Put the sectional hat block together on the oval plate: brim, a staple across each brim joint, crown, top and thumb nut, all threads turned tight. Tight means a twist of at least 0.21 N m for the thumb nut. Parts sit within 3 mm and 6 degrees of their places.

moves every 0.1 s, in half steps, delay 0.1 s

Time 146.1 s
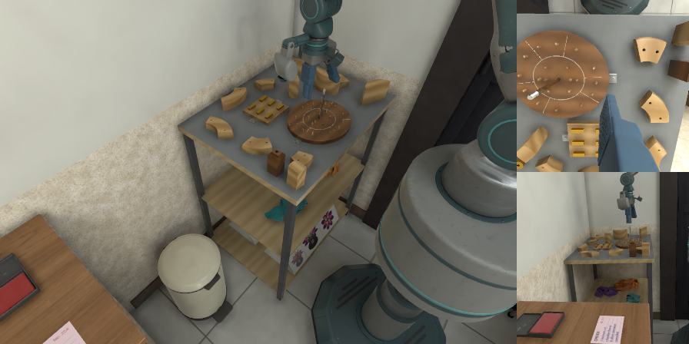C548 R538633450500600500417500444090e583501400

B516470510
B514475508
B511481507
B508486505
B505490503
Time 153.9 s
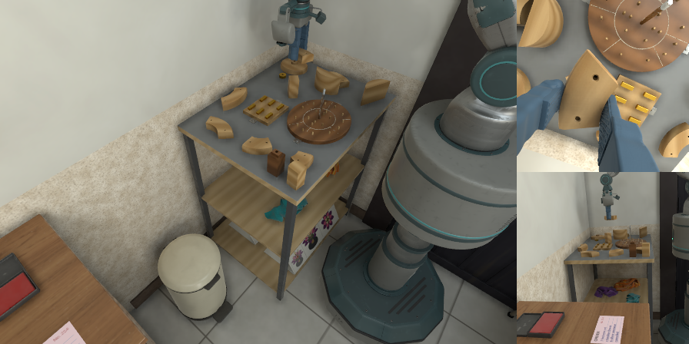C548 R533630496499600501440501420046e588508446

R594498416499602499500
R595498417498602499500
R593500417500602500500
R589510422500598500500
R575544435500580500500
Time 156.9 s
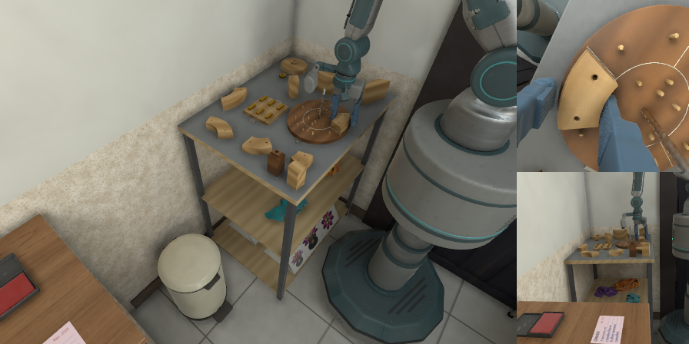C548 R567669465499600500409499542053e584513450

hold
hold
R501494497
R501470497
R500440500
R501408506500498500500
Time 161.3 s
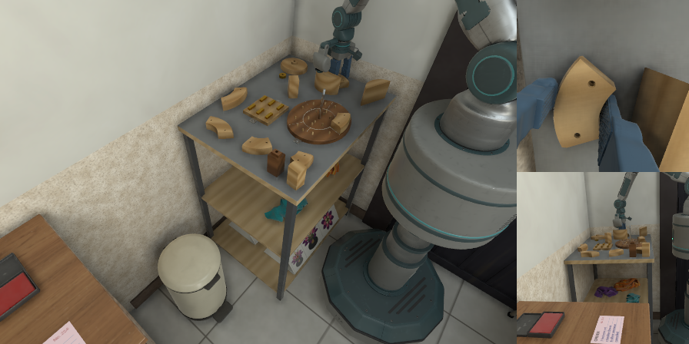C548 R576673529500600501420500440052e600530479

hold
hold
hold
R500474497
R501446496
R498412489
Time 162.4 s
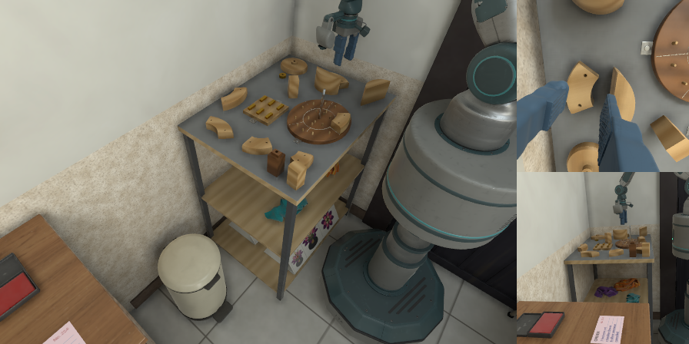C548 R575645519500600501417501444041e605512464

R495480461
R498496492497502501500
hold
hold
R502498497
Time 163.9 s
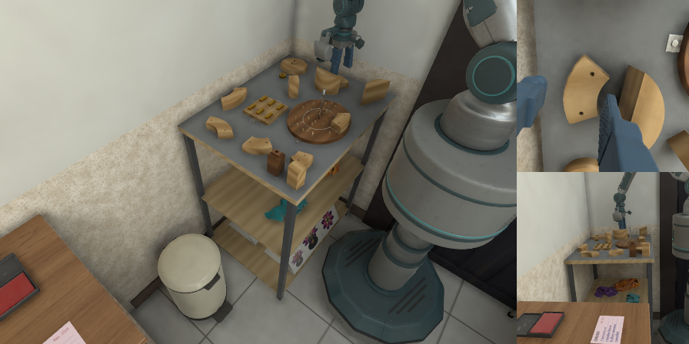C548 R575661527500600500422500438063e601522473

hold
hold
hold
R503516500
R502534501499500502500
R504542501
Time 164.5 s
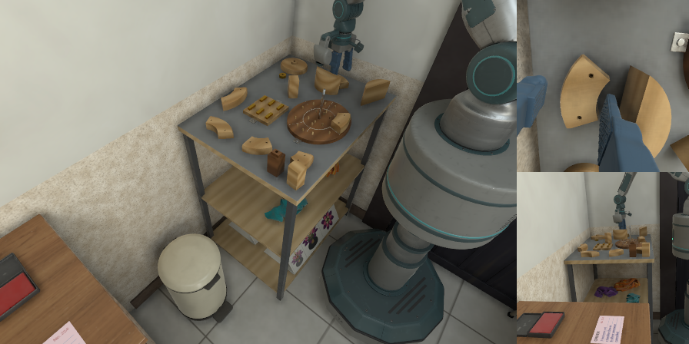C548 R575665527500600501422501438063e601525475

R502534501
R503520500
hold
hold
R501496496500500500478
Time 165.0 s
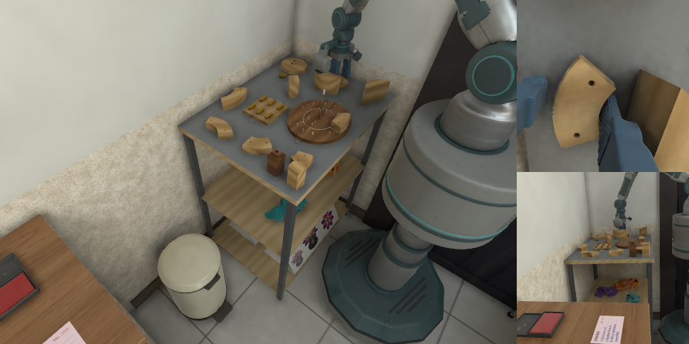C548 R575673527499600500422500438063e600530479

hold
hold
hold
hold
hold
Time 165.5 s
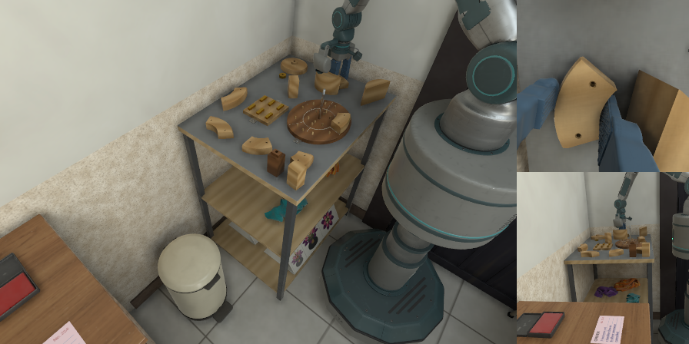C548 R576673527499600500422500438052e600530479

R500472497
R500444497
R499408494502502501500
R500390487
R495380471500504500500
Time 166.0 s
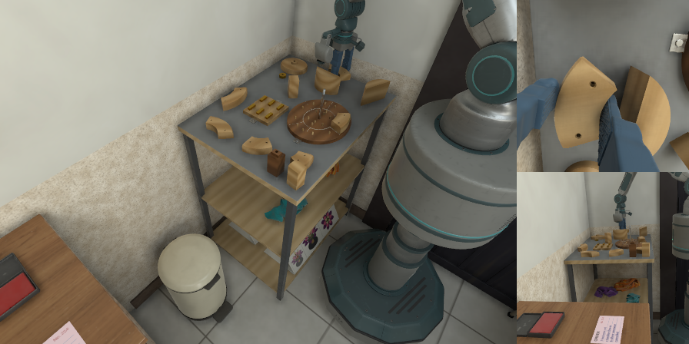C548 R575660527498600501421499438052e602523474

R493390451498508499500
R487418422498514499500
R482450397498516499500
R479478380498518499500
R481494375498520499500
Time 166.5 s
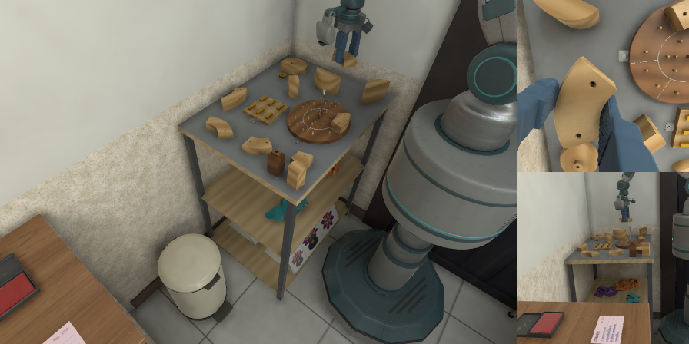C548 R572639509499600501415500447052e606505456

R481506376500520500500
R481520382500520500500
R485552402499516502500
R489582429497512501500
R495588461
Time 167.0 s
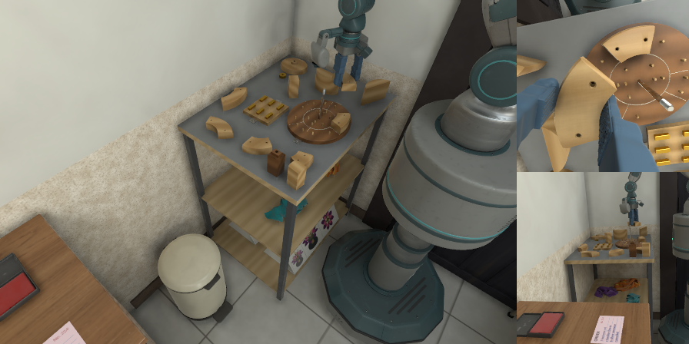C548 R568647480499600501408500461052e602500443

R499572482
R503538493
hold
R501498498
hold
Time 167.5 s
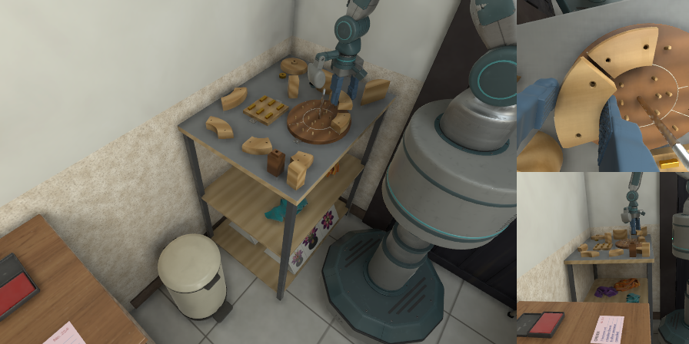C548 R567659477499600501407499463052e593507449

R500500500
R503510499500502500500
R503522499
R503528497
R501524496
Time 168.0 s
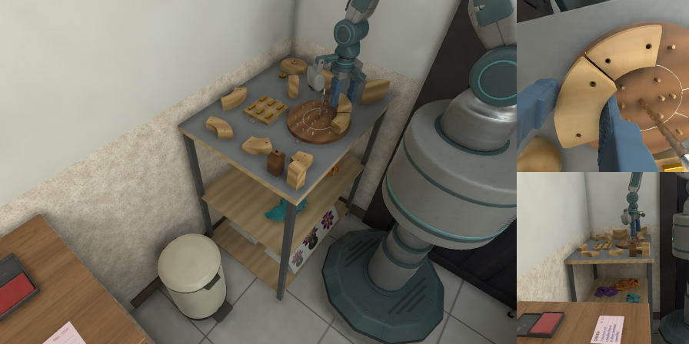C548 R567663477499600500407499464052e591509451

R501516496
R501514496
R501516498
R501518498
R501512498
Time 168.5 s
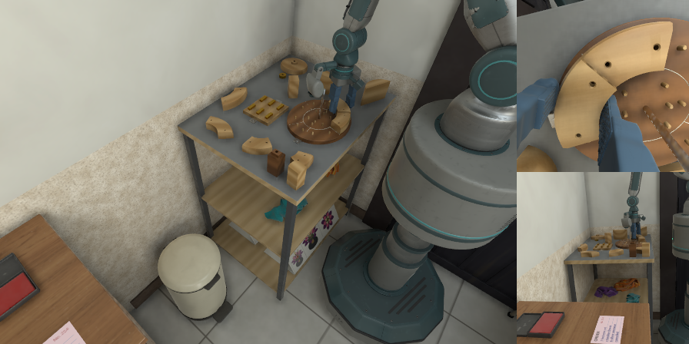C548 R567668476499600501407500464052e588513454

hold
hold
R501498498500500500510
R498498499500500500507
hold
hold
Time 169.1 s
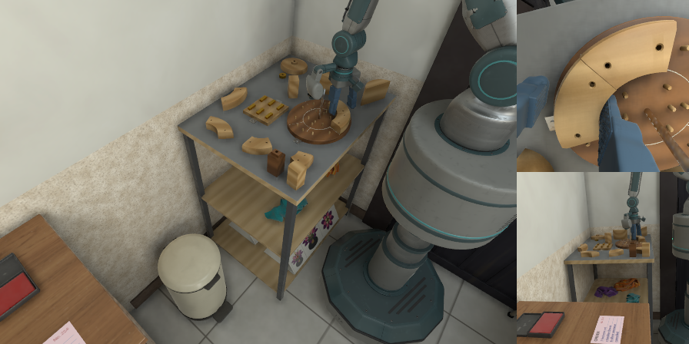C548 R567669476499600500407500464062e587514455

hold
hold
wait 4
R503496499
hold
R503498499
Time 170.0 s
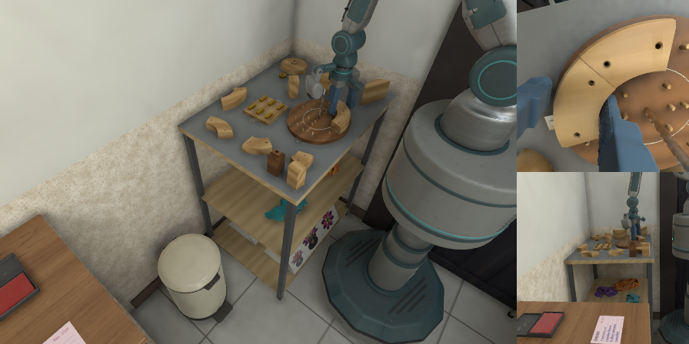C548 R567669476499600500407500464059e587514455

hold
hold
R503468499
R501438498
R498406493502496501500
R495396481500486500505
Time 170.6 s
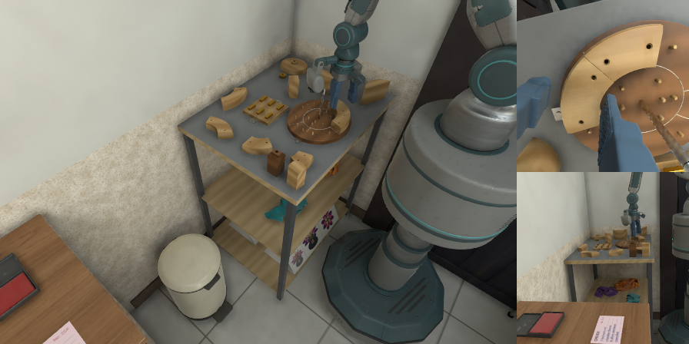C548 R567661476499600501407499463059e590510451

R480402453499458502500
R467424422497430501500
R456452398497412501500
R452472391497404500500
R452486386497398500500
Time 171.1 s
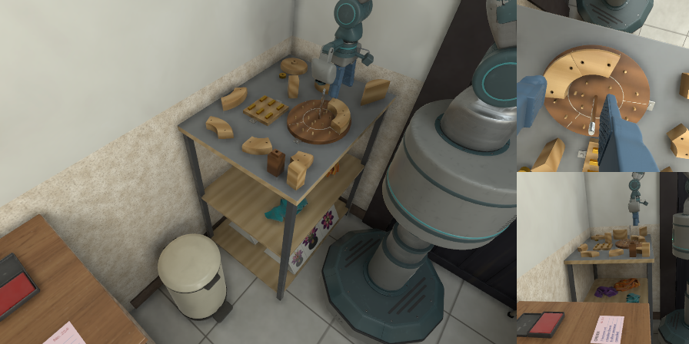C548 R559642459498600500437499422064e599496432

R451494386497396499500
R450504384496398500500
R452512386494400499500
R456528390494402498500
R458544397496406499500
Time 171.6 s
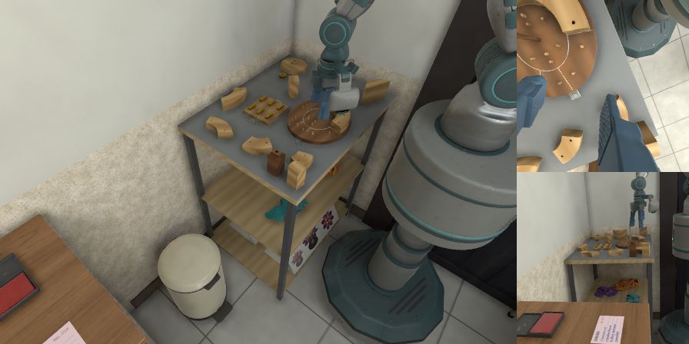C548 R546642430501600498522498402064e593496418

R465570413496422499500
R472586432496440500500
R485586458497462501500
R494570479499480502500
R501542493
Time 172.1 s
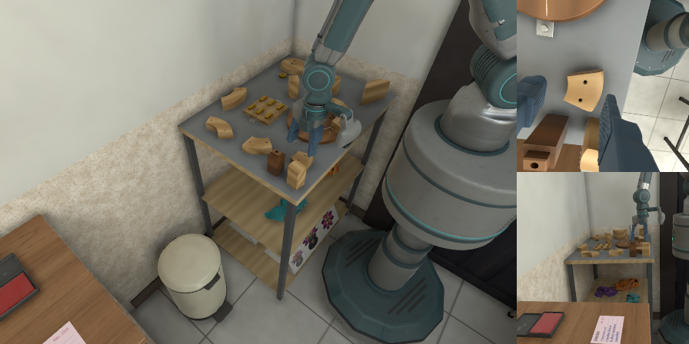C548 R538661413503600498570496428064e573507410

hold
hold
R504498499
hold
hold
R501514499
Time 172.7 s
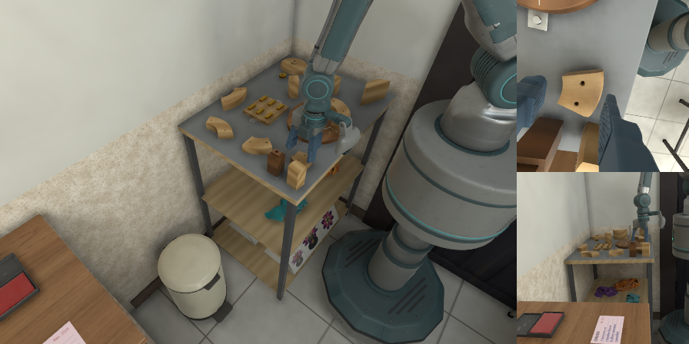C548 R538664412503600497571496429064e569511410

R501530499497500500500
R500538500
R499530501
R501516501
R503504500
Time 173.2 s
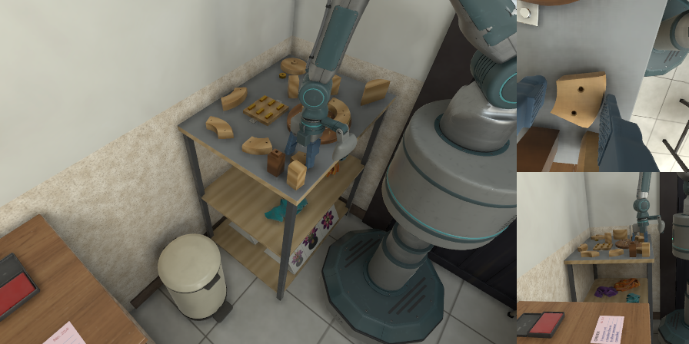C548 R538671413503600496571495429064e563516411

hold
R501498499500500500478
hold
hold
hold
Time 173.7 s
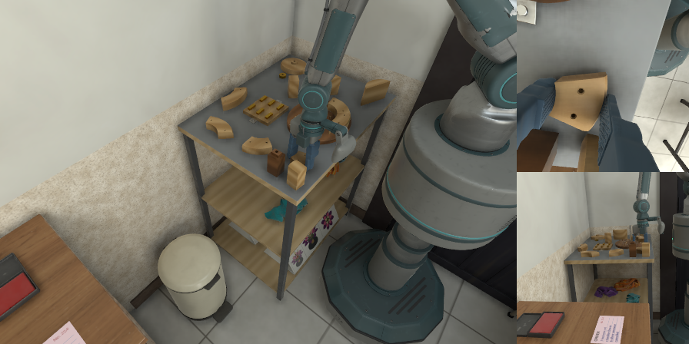C548 R538672413503600496571495429052e563517412

hold
hold
R503470503500502500500
R501444507500510500500
R496436535501544501500
R492448564500582500500
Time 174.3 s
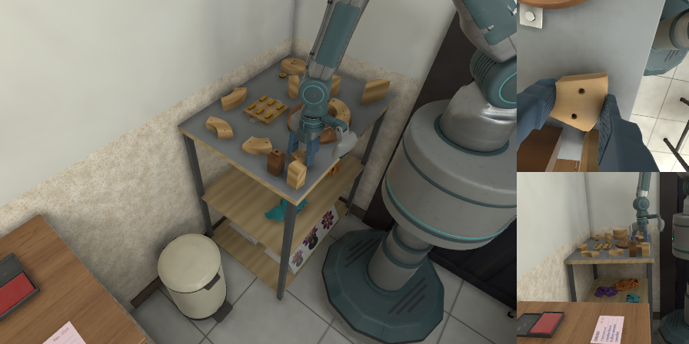C548 R538667413503600496569495427051e567513412

R486466583500604500500
R486482587500610500500
R487494586502610501500
R486496587502610500500
R487498586502610500500
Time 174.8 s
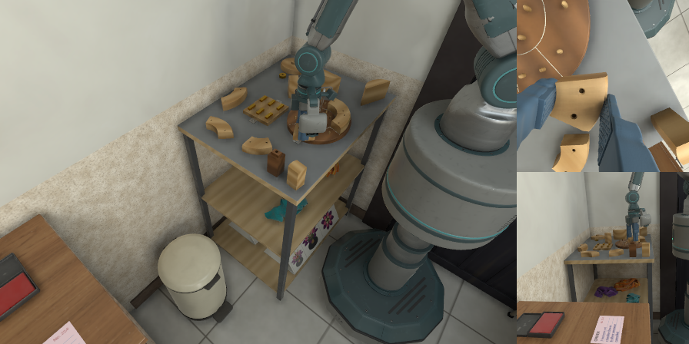C548 R534660433499600494489494401051e573509424

R489498583502606499500
R490500572503590501500
R494502555503568500500
R498502530501538501500
R500498510502514501500
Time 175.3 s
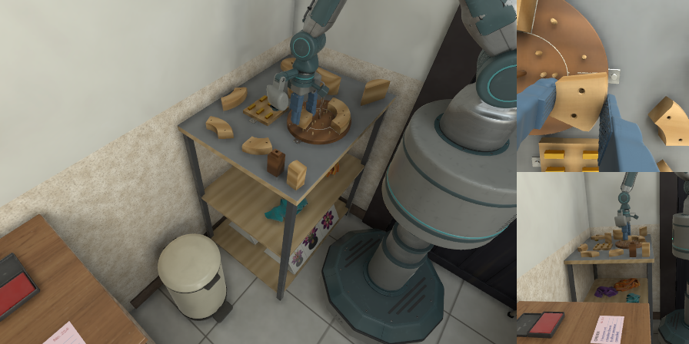C548 R531660453496600497418495443051e574512434

hold
hold
R501512498
R499526497
R501530498
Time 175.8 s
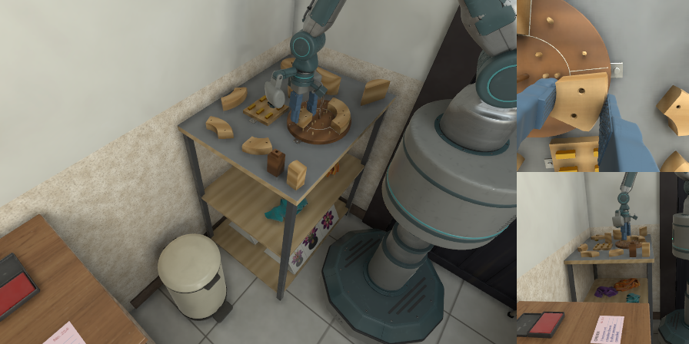C548 R531661454495600498415495448051e574513435

R503522499
R503518499
R503518499
hold
R503502499
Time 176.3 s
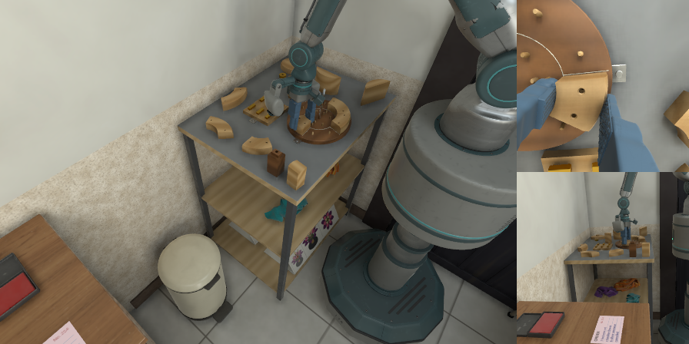C548 R530668454495600498415495448051e570518437

hold
hold
R503498499500500500510
R501498498500500500507
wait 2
R502496501
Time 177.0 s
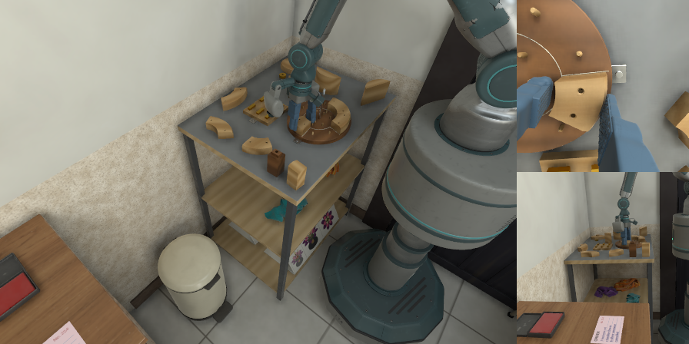C548 R530669454495600498415495448058e569518437

hold
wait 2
R503468499
R498436499
R485406498
R463402498500498500503
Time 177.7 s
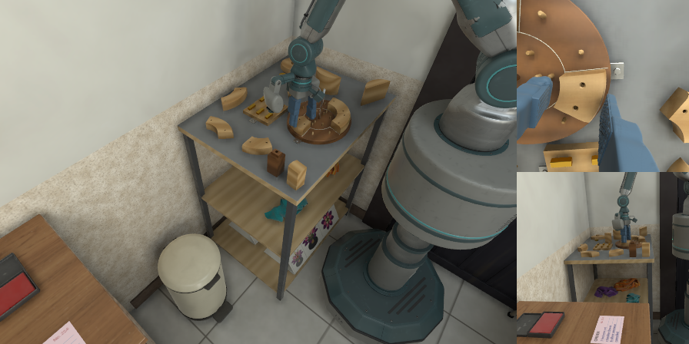C548 R530665454495600498415495448058e573514435

R426422501501494498500
R396452501502494497500
R377478499502492497500
R373488500501492498500
R375496500501492498500
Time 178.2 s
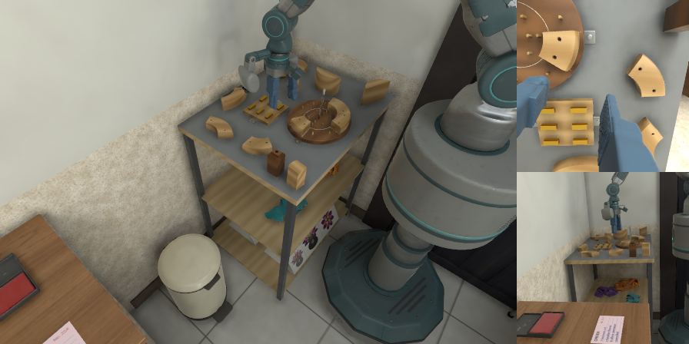C548 R509646454497600499417497444061e572513429

R376500499502492501500
R377512500502492501500
R380524501502494501500
R392548500503494500500
R407568499502494501500
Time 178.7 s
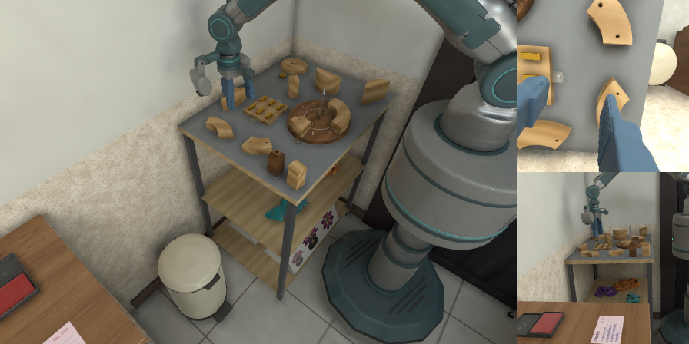C548 R477648454499600500421499439061e554533429

R442576500
R473568501500498503500
R494538501
R500512500
hold
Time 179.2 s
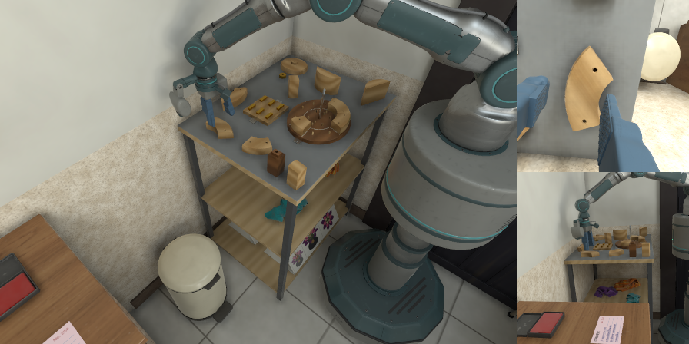C548 R463664454500600501423501436061e544555429

R503498500
hold
hold
hold
R504496501
hold
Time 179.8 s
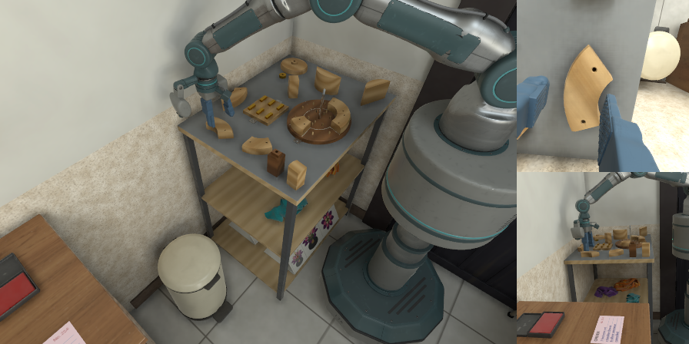C548 R462664454499600501423500436061e544555429

hold
hold
R504514498
R506532499
R506542499
R504534501
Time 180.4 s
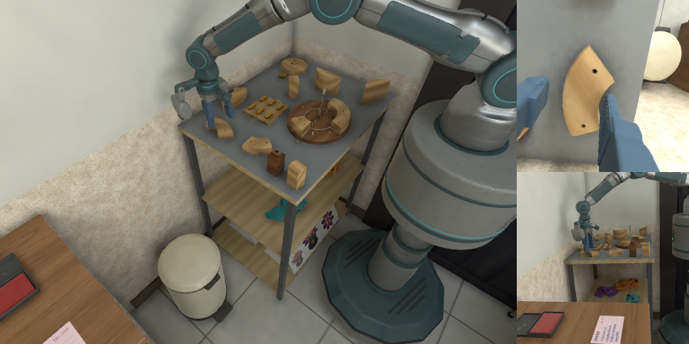C548 R463668454499600501423500436061e543557430

R504518501
hold
hold
R503496500500500500478
hold
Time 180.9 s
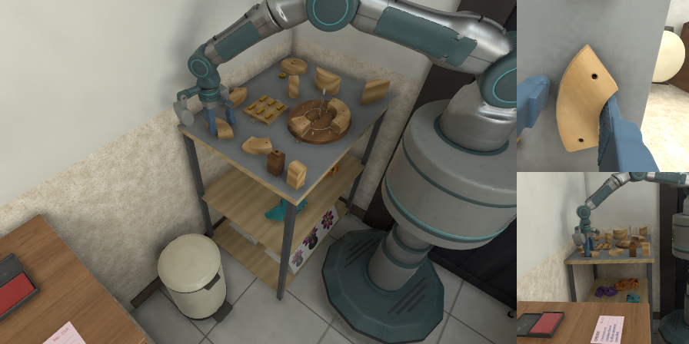C548 R463673454499600501423500436061e543560430

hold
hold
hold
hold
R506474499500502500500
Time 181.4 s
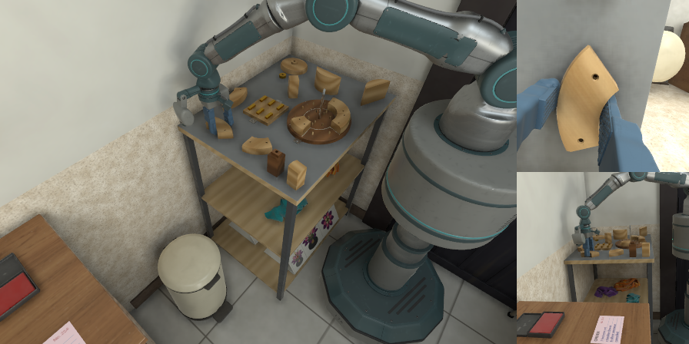C548 R463673454499600501423500436050e542560430

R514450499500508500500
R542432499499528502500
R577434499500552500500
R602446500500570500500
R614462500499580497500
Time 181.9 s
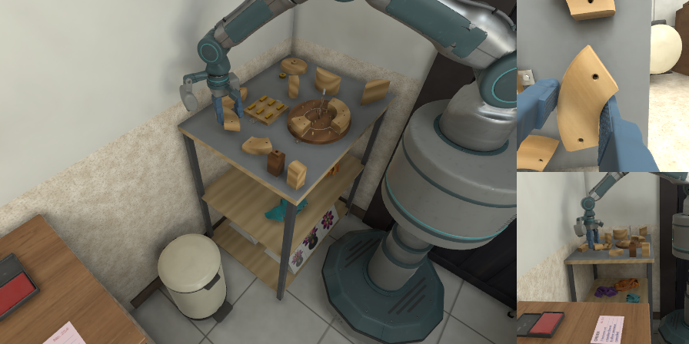C548 R473661454499600501409499458051e548545430

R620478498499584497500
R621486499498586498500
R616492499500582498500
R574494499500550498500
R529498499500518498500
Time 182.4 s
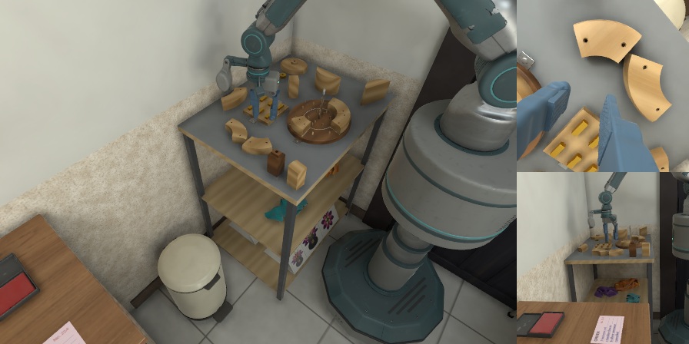C548 R503657454499600500404499530039e562523431

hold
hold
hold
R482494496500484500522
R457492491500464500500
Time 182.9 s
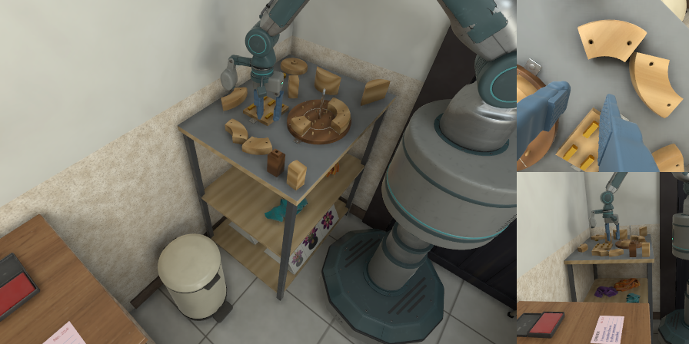C548 R503657454500600500405500532039e563522431

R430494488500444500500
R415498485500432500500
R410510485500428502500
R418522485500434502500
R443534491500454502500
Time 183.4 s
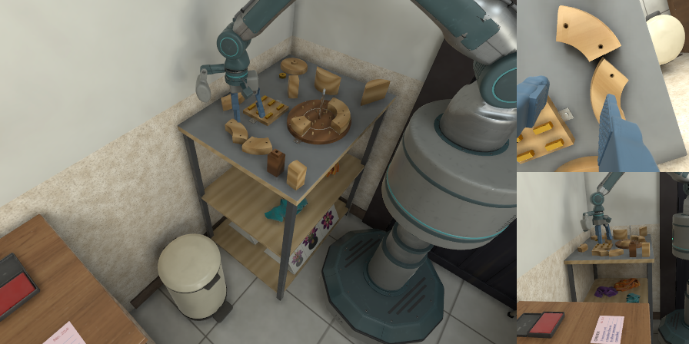C548 R483658451500600500402500478061e555531428

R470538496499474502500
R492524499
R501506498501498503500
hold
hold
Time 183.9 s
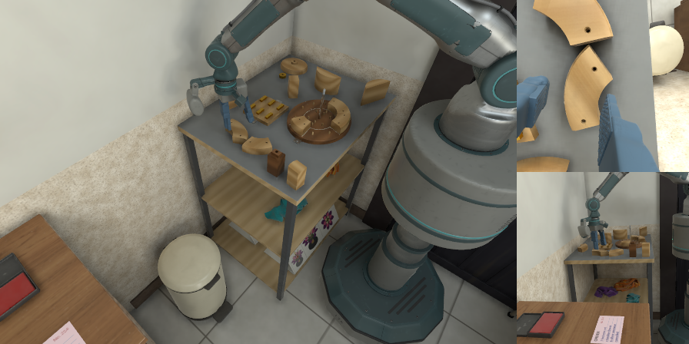C548 R477664450500600500408500461061e549541428

R503518499
R504536500
R507546499
R506536500
R506522500
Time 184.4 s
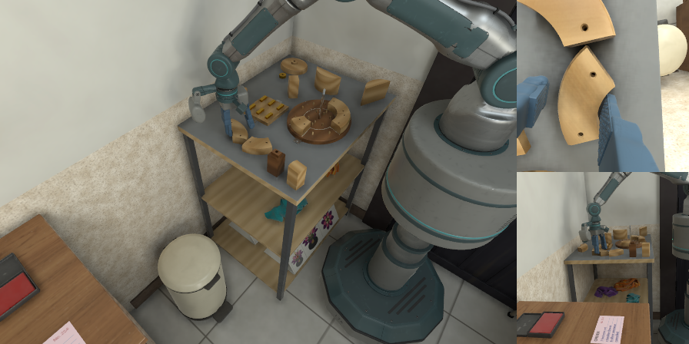C548 R477670450500600500408500462061e548544428

hold
hold
R503496499499500502478
hold
R502496501
hold
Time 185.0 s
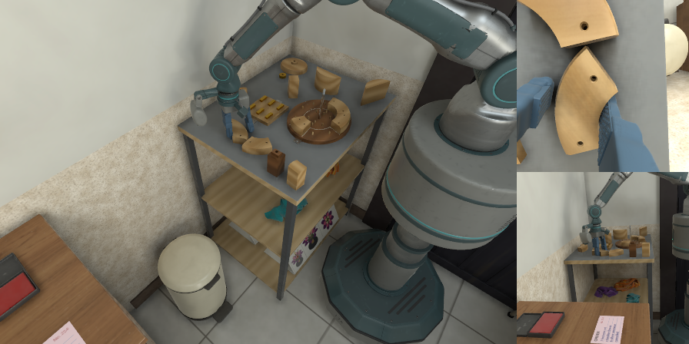C548 R478674450499600500408499462051e547546429

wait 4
R503494499
hold
hold
hold
R503472499
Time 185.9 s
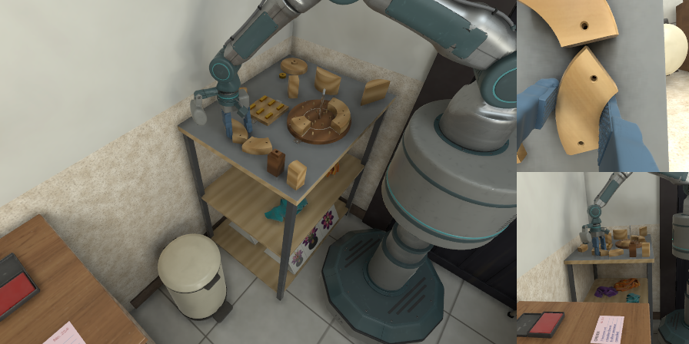C548 R478673450499600500408499462050e547546429

R506444500500502500500
R528420501500520500500
R558416502501540498500
R590430505500564500500
R610454506500580500500
